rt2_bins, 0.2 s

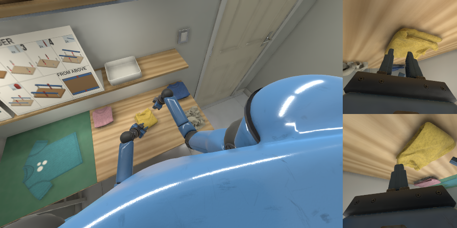R 590 -107 101, 32 38 -87, -77 64 0, 0. L 483 18 66, 49 -44 -75, 83 50 25, 31. Base. Camera 90 -27 856, 45 -20 -87, -41 -91 0

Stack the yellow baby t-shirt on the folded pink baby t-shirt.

0 128 128 128 128 128 128 255 119 122 131 148 111 127 163 128 128 128
